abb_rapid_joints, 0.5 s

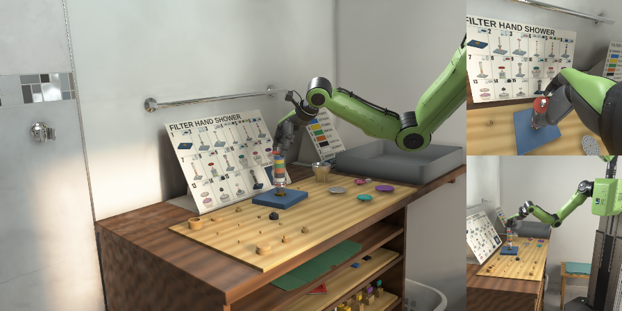R joints 22 29 100 -91 76, 583 -397 170, 36 12 -93, 31 -95 0, 33, tips 15 13 125, 15 79 126, 6 43 72, -10 40 64. Torso joints 741. Base. Camera 610 853 427, 9 -97 -21, -100 -8 -6
MoveAbsJ [22.4,29.0,99.8,-90.9,75.8], vmax, fine, tool0;
g_MoveTo 32.9;
Set_thumb [15.4,13.5,124.7];
Set_index [15.3,79.4,125.5];
Set_middle [6.4,43.4,72.0];
Set_ring [-10.0,40.2,64.1];
Set_torso [741.3];
Set_base [0.0,0.0,0.0];

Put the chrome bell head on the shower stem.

MoveAbsJ [24.8,31.1,99.8,-98.0,74.0], vmax, fine, tool0;
g_MoveTo 53.3;
Set_thumb [15.4,-0.5,124.7];
Set_index [15.3,94.4,125.6];
Set_middle [6.4,43.1,73.8];
Set_ring [-9.9,40.0,65.2];
